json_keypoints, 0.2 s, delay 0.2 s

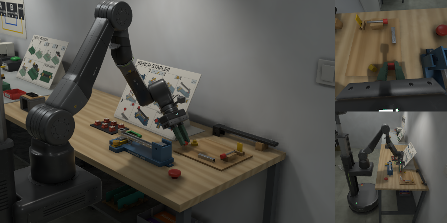R 554 -133 44, 4 -59 -81, -100 -7 0, 19. Base. Camera -596 -1212 668, 67 68 -30, 72 -70 2
{"arm": {"points": [549.1, -62.9, 140.9, 573.5, -131.8, 43.7, 534.9, -134.6, 43.8]}, "base": [0.0, 0.0, 0.000]}

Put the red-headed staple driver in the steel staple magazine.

{"arm": {"points": [533.2, -45.3, 166.1, 555.1, -111.4, 67.4, 526.3, -113.3, 66.5]}}
